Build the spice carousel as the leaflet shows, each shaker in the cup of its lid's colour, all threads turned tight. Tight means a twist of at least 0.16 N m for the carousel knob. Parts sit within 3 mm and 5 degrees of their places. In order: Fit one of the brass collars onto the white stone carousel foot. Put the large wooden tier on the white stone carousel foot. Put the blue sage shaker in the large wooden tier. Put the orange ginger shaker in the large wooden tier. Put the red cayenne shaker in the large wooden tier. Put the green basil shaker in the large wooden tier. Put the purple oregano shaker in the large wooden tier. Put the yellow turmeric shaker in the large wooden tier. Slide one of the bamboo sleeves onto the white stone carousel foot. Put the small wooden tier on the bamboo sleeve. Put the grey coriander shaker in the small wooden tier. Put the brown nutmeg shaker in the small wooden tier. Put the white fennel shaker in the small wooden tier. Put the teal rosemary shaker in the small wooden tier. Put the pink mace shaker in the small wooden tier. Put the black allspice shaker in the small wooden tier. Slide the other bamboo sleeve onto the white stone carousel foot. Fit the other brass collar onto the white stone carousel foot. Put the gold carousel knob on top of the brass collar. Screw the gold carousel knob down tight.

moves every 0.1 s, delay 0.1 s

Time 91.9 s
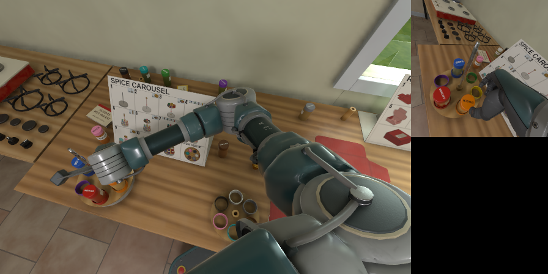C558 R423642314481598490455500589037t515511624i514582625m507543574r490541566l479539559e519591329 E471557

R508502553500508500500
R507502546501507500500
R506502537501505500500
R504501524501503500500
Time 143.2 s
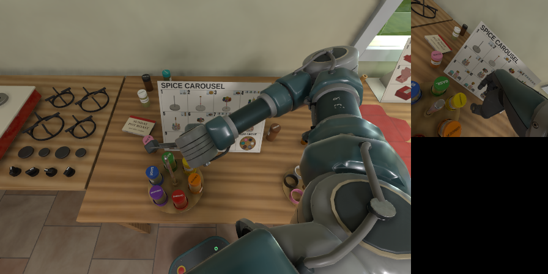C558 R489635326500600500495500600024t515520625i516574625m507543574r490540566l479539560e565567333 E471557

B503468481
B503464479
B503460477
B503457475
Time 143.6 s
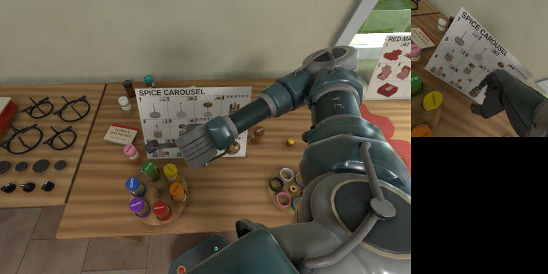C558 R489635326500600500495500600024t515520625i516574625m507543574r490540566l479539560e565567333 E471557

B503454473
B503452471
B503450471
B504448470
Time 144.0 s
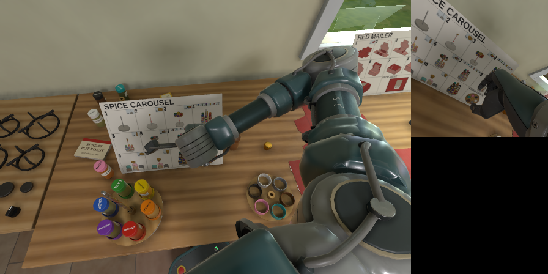C558 R489635326500600500495500600024t515520625i516574625m507543574r490540566l479539560e564567333 E471557

B504446469
B504446468
B503445468
B503445468
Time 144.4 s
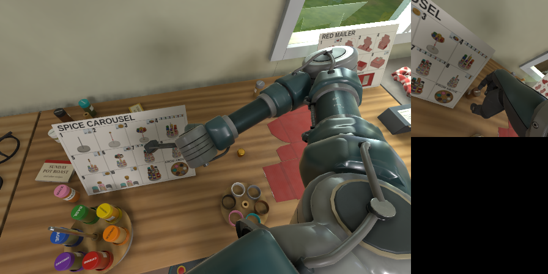C558 R489635326500600500494500600024t515520625i516574625m507543574r490540566l479539560e564567333 E471557

B504446468
B504447469
B504448470
B503450471
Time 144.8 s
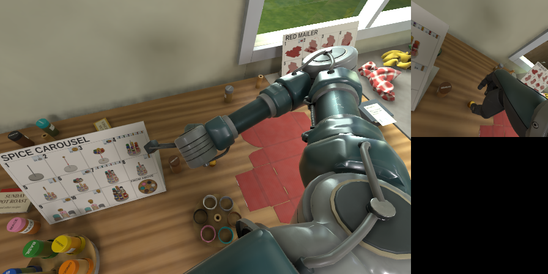C558 R489635326500600500494500600024t515520625i516574625m507543574r490540566l479539560e564567333 E471557

B503452472
B503455473
B504458475
B503461477
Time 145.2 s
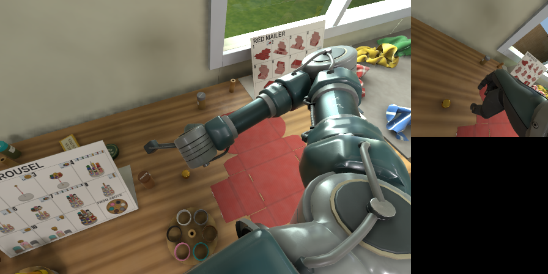C558 R489635326500600500494500600024t515520625i516574625m507543574r490540566l479539560e563567333 E471557

B503465480
B502469482
B502473484
B502477487
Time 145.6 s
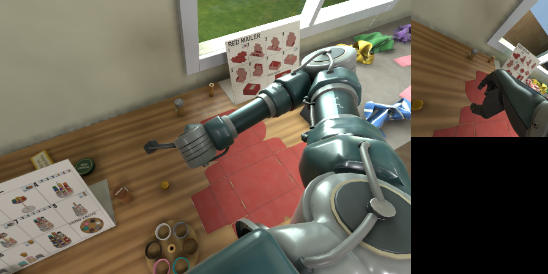C558 R488635326500600500494500600024t515520625i516574625m507543574r490540566l479539560e563567333 E471557

B502482490
B502487492
B501492495
B500496498
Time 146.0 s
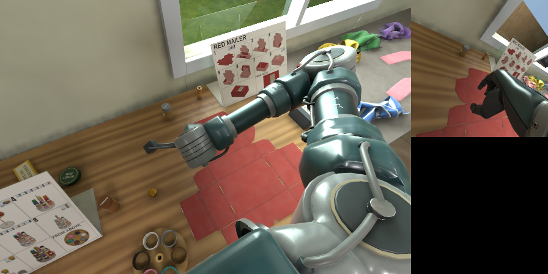C558 R488635326500600500494500600024t515520625i516574625m507543574r490540566l479539560e563567333 E471557

hold
hold
hold
hold
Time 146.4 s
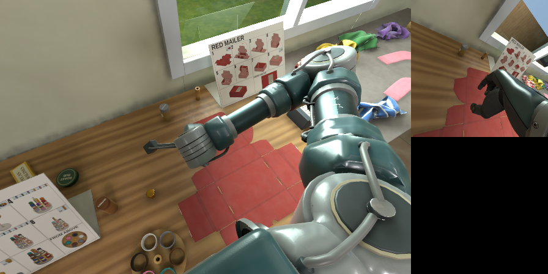C558 R489635326500600500494500600024t515520625i516574625m507543574r490540566l479539560e564567333 E471557

E501500
E514500
E539501
E572503
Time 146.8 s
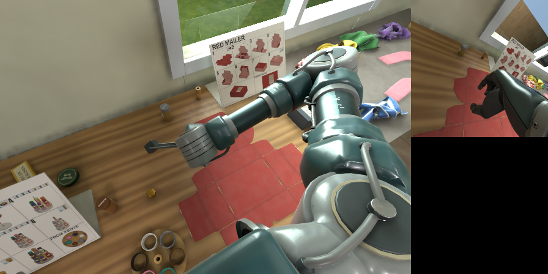C558 R490635326500600500496500600024t515520625i516574625m507543574r490540566l479539560e565567332 E472557

E604505
E630506
E646506
E650506
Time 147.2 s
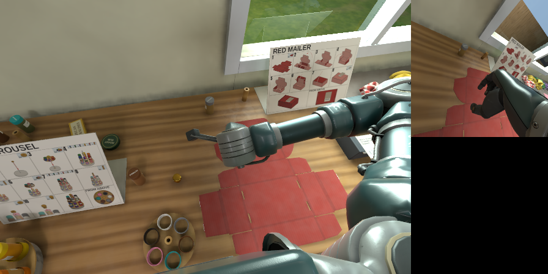C558 R524635323500600500532500595024t515520625i516574625m507543574r490540566l479539560e596567302 E493558

E642506
E623505
E594504
E558502
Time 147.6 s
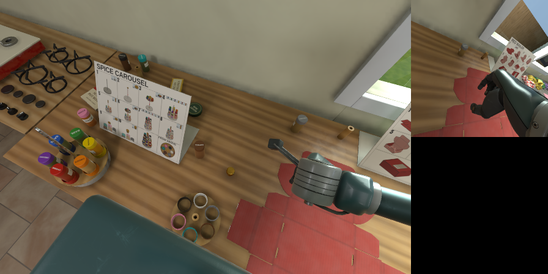C560 R571634293500600500581500559024t515520625i516574625m507543574r490540566l479539560e617567234 E528560

hold
hold
hold
hold
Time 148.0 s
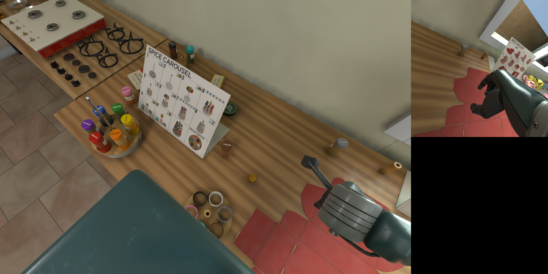C560 R581634278500600500591500542024t515520625i516574625m507543574r490540566l479539560e615566211 E540560

hold
hold
R506496503501502500500
R516494507502505501500
R529500512504508502500
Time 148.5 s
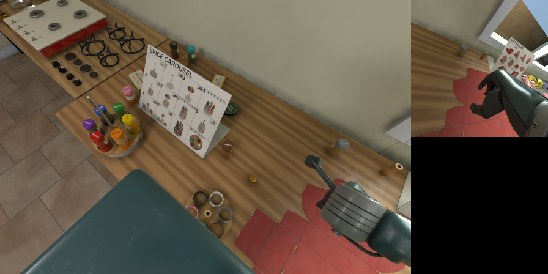C560 R583633279500600501592500540024t515520625i516574625m507543574r490540566l479539560e615566210 E540560

R539509515506511502500
R544514517506512502500
R547514519507512501500
R547512520508511501500
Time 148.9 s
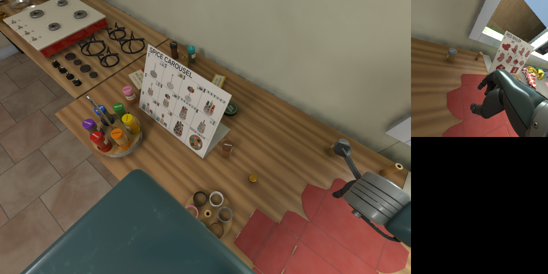C560 R600637286497600508597501525024t515520625i516574625m507543574r490540566l479539560e615565206 E540560

R547511519508511501500
R547511518508512500500
R547512519508512500500
R547512520508511500500
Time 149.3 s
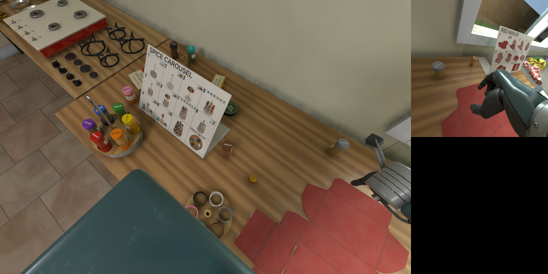C560 R621643295498598520600500508024t515520625i516574625m507543574r490540566l479539560e614567206 E540560

R547512519508511499500e499506516
R546511519508512499500
R546511520508512499500
R546512520508512498500
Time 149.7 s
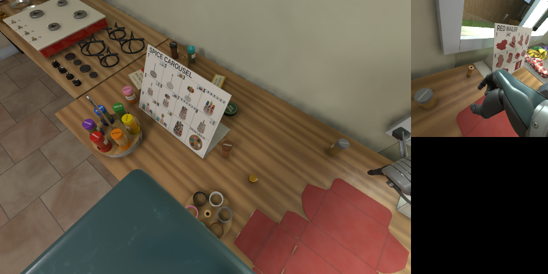C560 R641648303502595531600501491024t515520625i516574625m507543574r490540566l479539560e614570212 E540560

R546511519508512498500
R546509519508512498500
R545508519507511497500
R536510516506509497500
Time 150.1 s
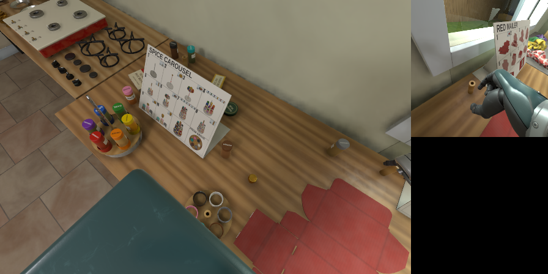C560 R662653312510591540597501474024t515520625i516574625m507543574r490540566l479539560e611575224 E540560

R526511512505507498500
R514511507503505498500
R504509503
R499505501
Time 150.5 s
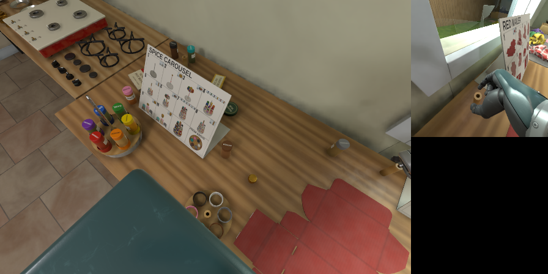C560 R673658317516588544594500466024t515520625i516574625m507543574r490540566l479539560e606580235 E540560

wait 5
R498498500
hold
hold
hold
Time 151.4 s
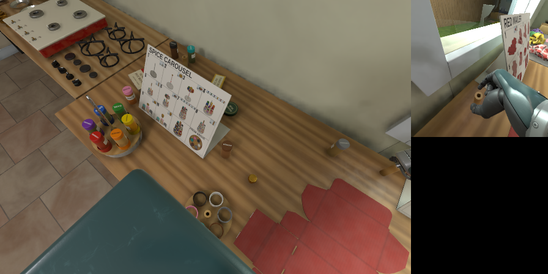C560 R673658317516588544594500465024t515520625i516574625m507543574r490540566l479539560e605581237 E540560

R503504495
R508510492t500504500i499499500
R506514492t500506500i499496500
R502514496
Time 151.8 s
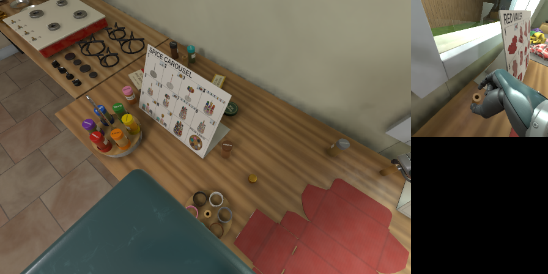C560 R676661315517588544594500465022t515521625i515573625m507543574r490540566l479539560e605583238 E540560

R499512499t500505500i500496500
R498508499t500505500i500496500
R497504499i500496500
Rt500505500i500496500
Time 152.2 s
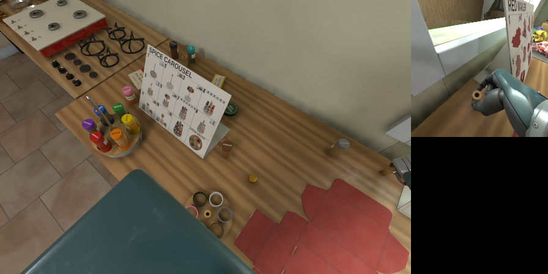C560 R676666315516588544594500466013t515528625i515568625m507543574r490540566l479539560e602586240 E540560

Rt500504500i501496500
Rt500500499i500499500
Rt500506498i501494499m500500499r500500499l500500499
Rt501512496i502489497m500500497r500500497l500500497
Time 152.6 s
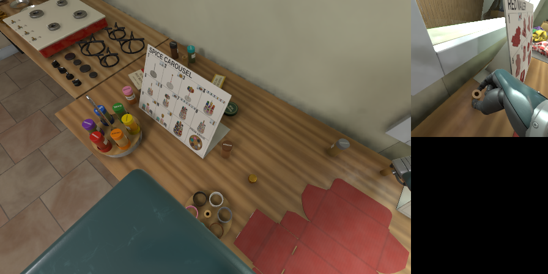C560 R676667314516588544594500465011t515529624i515567625m507543574r490540566l479539560e602586240 E540560

Rt501515495i502485495l501500497
Rt501514496m500500497r500500497
R498498500t501514496m500500497r500500497l501501498
R498494500i502486496m500500497l500500498
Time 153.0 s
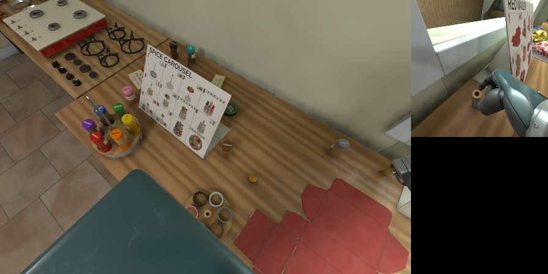C560 R676667314516588544594500465008t515531624i515565625m507543570r490540563l479539557e602586240 E540560

R498490500t501515496m500500497r500500497l500500498
R498489499m500500497r500500497l500500498
R497490499
R492483501500498500500m500500497r500501497l500501498
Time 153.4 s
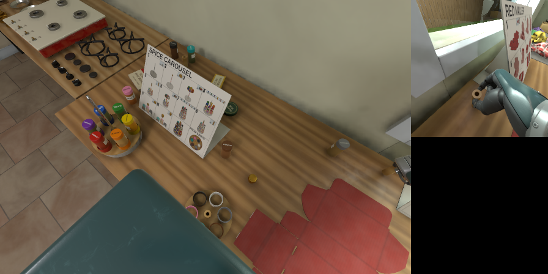C560 R676664315516588544594500465008t515531624i515565625m507543566r491540559l479540554e603584239 E540560

R484475502500496500500
R470471504500492500500
R457472506500488500500t502515496m500501498r499501499l500501498
R450473508500486500500
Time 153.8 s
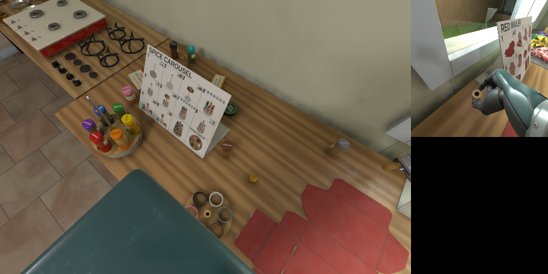C560 R667654316513588545596500473008t515531624i515565625m507543564r491541557l479541552e608579231 E540560

R448475509500485500500
R448475509500485500500m500501500r500502499
R449475508500485501500
R449474509500485501500
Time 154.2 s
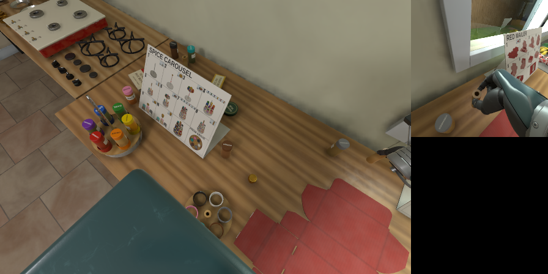C560 R645643319503588547600499494009t516531624i515565625m507545563r490543556l478542551e612573221 E540560

R449474509500485500500
R449474509500486500500e503487497
R449474509500486500500
R449474509500486500500
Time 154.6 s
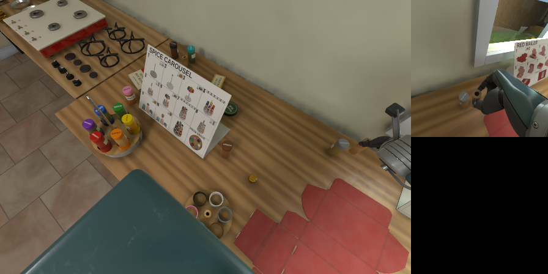C560 R624632323493588547599500515009t516531624i515565625m507545563r490543556l478542551e614568217 E540560

R449475509500485501500
R449474509500485500500
R449475509500486500500
R449475509500486500500
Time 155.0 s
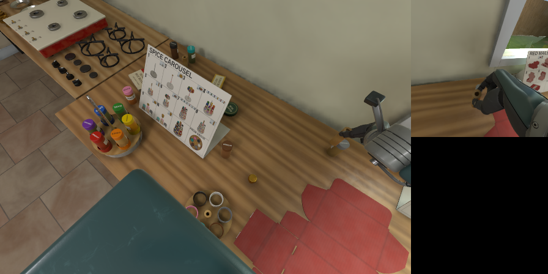C560 R603622326484588544594499535009t516531624i515565625m507545563r490543556l478542551e615565218 E540560

R449475509500486500500
R449473509500486500500e499487517
R449473509500486501500e498484520
R449473509500485500500e497485521
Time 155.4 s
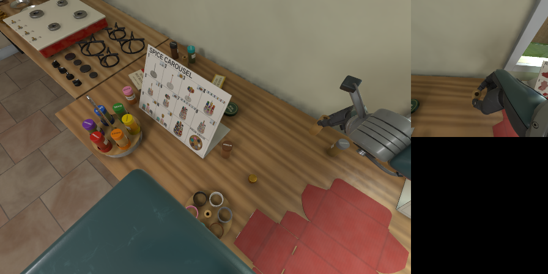C560 R581611330475588540585499553009t516531624i515565625m507545563r490543556l478542551e614561225 E540560

R450472509500485500500e496489521
R451471509500486500500e494487524
R452471508500487500500
R458474507500489500500
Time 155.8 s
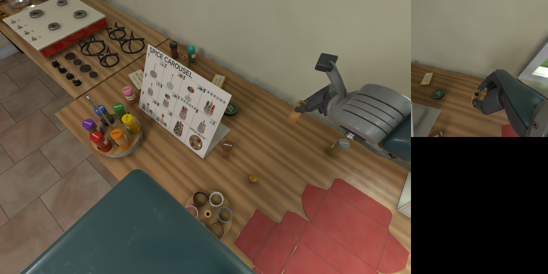C560 R561599333468588534572500570009t516531624i515565625m507545563r490543556l478542551e613554234 E540560

R466478505500491500500
R477485504500493501500
R486491502
R494496501500498500500
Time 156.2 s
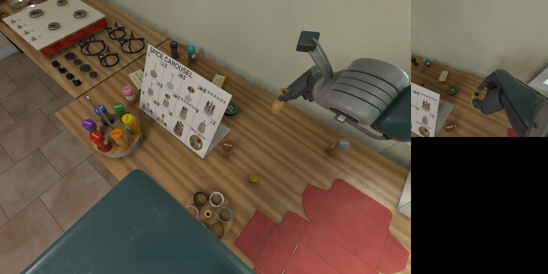C560 R549591335463588530563500578009t516531624i515565625m507545563r490543556l478542551e610549242 E540560

hold
R498500500500500500500
hold
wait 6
R498501499 B500502503
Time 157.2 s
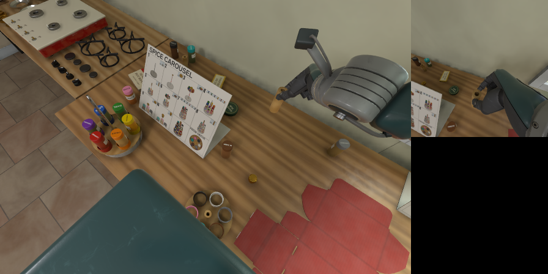C560 R548590335463588529562500578009t516531624i515565625m507545563r490543556l478542551e610549243 E540560

B500509513
R498500500 B499518528
B499528544
B498536556
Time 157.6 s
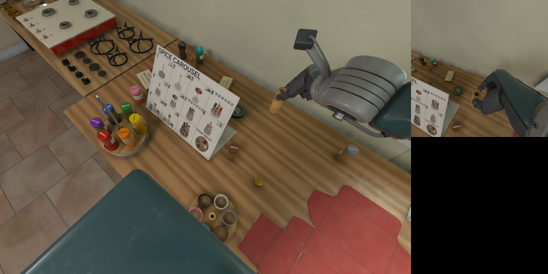C560 R547590336463588529562500578009t516531624i515565625m507545563r490543556l478542551e610549242 E540560

B498542565
B497545571
B496546574
B496546574
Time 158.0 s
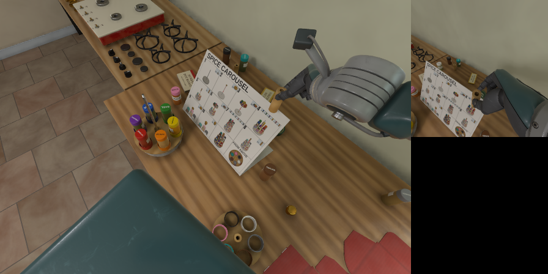C560 R547591335463588529562500578009t516531624i515565625m507545563r490543556l478542551e612549238 E540560

B496544570
B497540564
B498534554
B499526542
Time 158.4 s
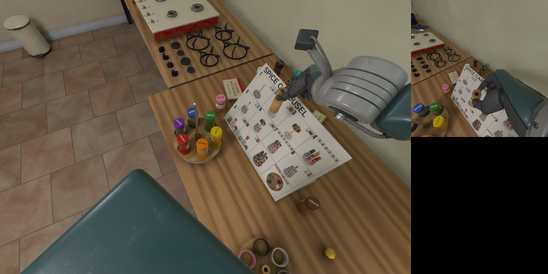C560 R548590334463588529562500578009t516531624i515565625m507545563r490543556l478542551e612549238 E540560

B499517527
B500507513
hold
hold
